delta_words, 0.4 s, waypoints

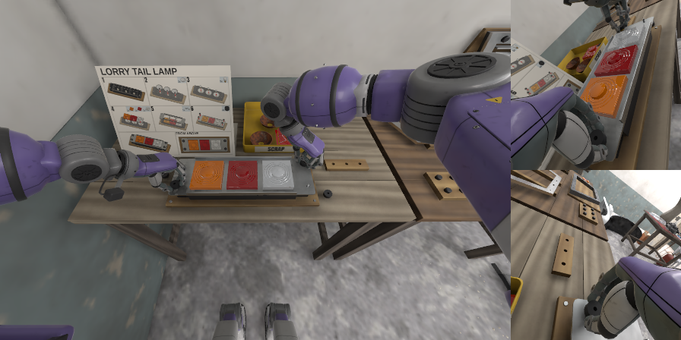R 157 456 360, 0 100 0, 91 0 -42, 18, tips 15 29 124, 24 62 125, 6 63 125, -10 42 57. L -237 457 276, 0 100 -1, -69 0 -72, 18, tips 16 -30 124, 24 -63 125, 6 -64 124, -10 -43 56. Base. Head 0 54. Camera 515, 0 81 58, 100 0 0

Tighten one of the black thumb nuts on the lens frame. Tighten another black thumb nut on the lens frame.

R right 1 near 1 cw 24 close 15t503521493i498488496m500491496r500501499 L left 1 up 1 away 2 cw 24 close 15t500481493i498510497m500507497r500500500 B500500500 E500499
